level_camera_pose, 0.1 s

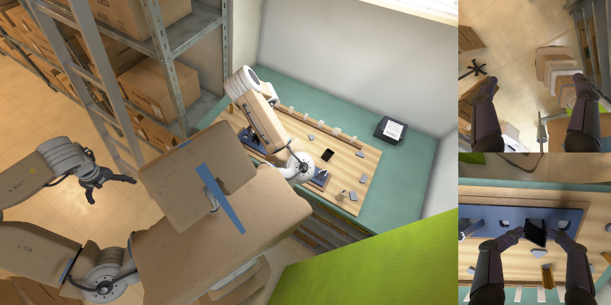R 140 889 639, 1 100 3, -82 -1 57, 34, tips 0 -25 146, 0 26 146. L -415 725 286, 0 100 0, 86 0 51, 126, tips 0 75 146, 0 -74 147. Base. Camera 979, 0 85 53, 100 0 0
R535722410501600503418499557034t500500500i500500500 L396681322500600500586500551126t500500500i500500500 B500500500

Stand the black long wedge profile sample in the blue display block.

R535723410501600503418500557019t500517495i500474491
